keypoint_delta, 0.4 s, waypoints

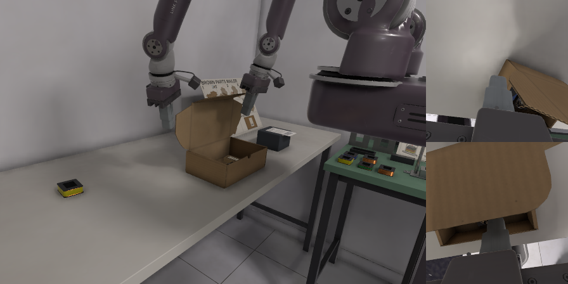R 123 174 914, -21 97 11, 66 6 75, 0. L -117 198 765, 7 96 27, 38 -28 88, 0. Base. Camera 379, 2 30 95, 100 -7 0

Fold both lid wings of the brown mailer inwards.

R559496610497499470500504467 L501500500500499500500499500 B500500500
